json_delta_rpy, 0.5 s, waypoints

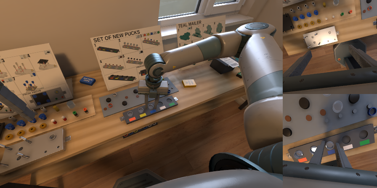R 465 -180 784, 0 0 -100, -34 -94 0, 35. L 389 296 1015, 0 0 -100, 0 -100 0, 128. Camera 129 -22 1312, 62 -19 -76, -29 -96 0

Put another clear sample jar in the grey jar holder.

{"right": {"position": {"x": 15.8, "y": -2.8, "z": 25.5}, "rotation": {"roll": 0.0, "pitch": -0.1, "yaw": 0.0}}, "left": {"position": {"x": 0.2, "y": 0.0, "z": -0.1}, "rotation": {"roll": 0.0, "pitch": -0.1, "yaw": 0.0}}}
